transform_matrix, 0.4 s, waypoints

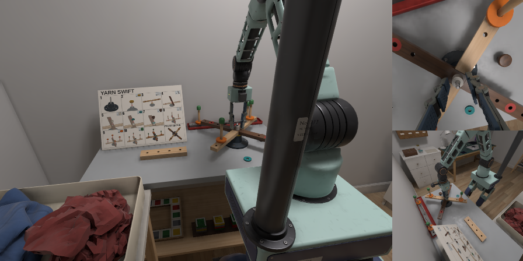R 516 -13 104, 0 0 -100, 0 -100 0, 38. Base. Camera -299 287 487, 89 -11 -44, -14 -99 -3
matrix: 1.000 -0.004 0.000 0.516 -0.004 -1.000 0.001 -0.013 0.000 -0.001 -1.000 0.104; gripper: 0.038
base: 0.000 0.000 0.000

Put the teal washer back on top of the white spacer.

matrix: 1.000 -0.004 0.000 0.514 -0.004 -1.000 0.001 -0.013 0.000 -0.001 -1.000 0.137
